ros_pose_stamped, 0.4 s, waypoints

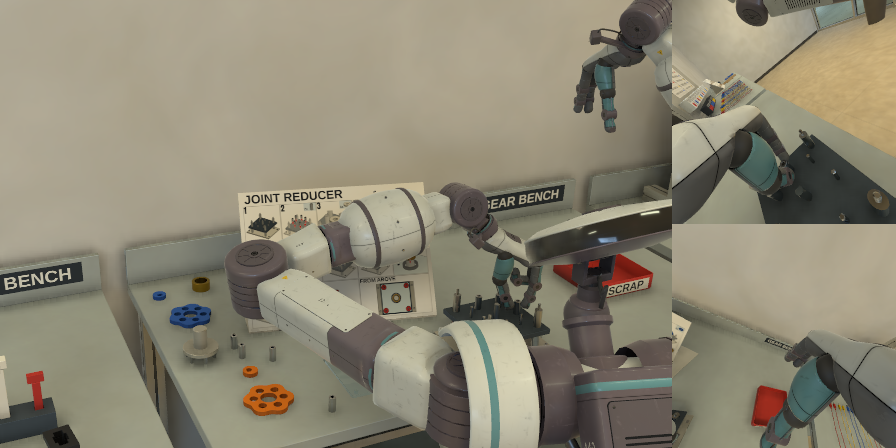R 720 -221 459, 0 0 -100, 100 0 0, 119, tips 21 -13 152, 30 130 154, 6 130 155. L 606 -52 92, 0 -7 -100, -1 100 -7, 4, tips 22 -40 153, 24 -74 155, 9 -55 85. Base. Camera -960 575 959, 91 -14 -39, -14 -99 2
right_pose: {position: {x: 0.7200, y: -0.2208, z: 0.4586}, orientation: {x: 0.707, y: 0.707, z: 0.001, w: 0.002}}
right_gripper: {position: 0.1190}
right_thumb: {thumb_x: 0.0213, thumb_y: -0.0135, thumb_z: 0.1519}
right_index: {index_x: 0.0300, index_y: 0.1296, index_z: 0.1536}
right_middle: {middle_x: 0.0057, middle_y: 0.1302, middle_z: 0.1545}
left_pose: {position: {x: 0.6058, y: -0.0523, z: 0.0923}, orientation: {x: -0.003, y: 0.999, z: -0.037, w: 0.001}}
left_gripper: {position: 0.0040}
left_thumb: {thumb_x: 0.0216, thumb_y: -0.0397, thumb_z: 0.1532}
left_index: {index_x: 0.0242, index_y: -0.0735, index_z: 0.1555}
left_middle: {middle_x: 0.0089, middle_y: -0.0546, middle_z: 0.0846}
base: {forward: 0.0000, left: 0.0000, turn_left: 0.000}

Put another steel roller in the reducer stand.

right_pose: {position: {x: 0.7197, y: -0.2210, z: 0.4588}, orientation: {x: 0.707, y: 0.707, z: 0.001, w: 0.002}}
left_pose: {position: {x: 0.6048, y: -0.0328, z: 0.1298}, orientation: {x: -0.010, y: 0.999, z: -0.038, w: 0.001}}
left_gripper: {position: 0.0132}
left_thumb: {thumb_x: 0.0215, thumb_y: -0.0349, thumb_z: 0.1532}
left_index: {index_x: 0.0232, index_y: -0.0815, index_z: 0.1545}
left_middle: {middle_x: 0.0089, middle_y: -0.0546, middle_z: 0.0877}
base: {forward: -0.0001, left: 0.0002, turn_left: 0.000}
